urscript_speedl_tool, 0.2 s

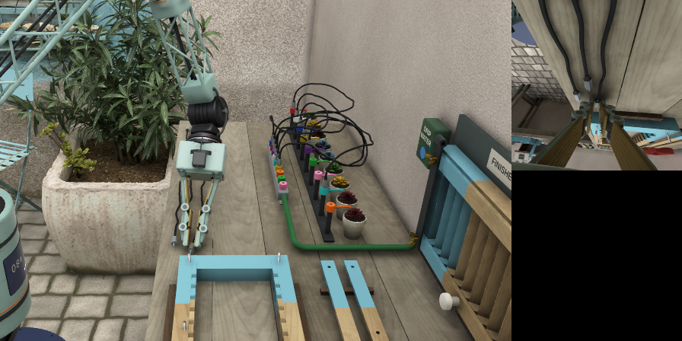R -119 728 1051, -5 70 -71, 100 0 -7, 14. Base. Camera 756, 2 45 89, 100 -5 0

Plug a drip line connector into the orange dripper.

speedl(in_tool([-0.034, 0.004, -0.029, -0.05, 0.05, 0.05]), a=5)
rq_move(244)
set_base([0.000, 0.000, 0.00])
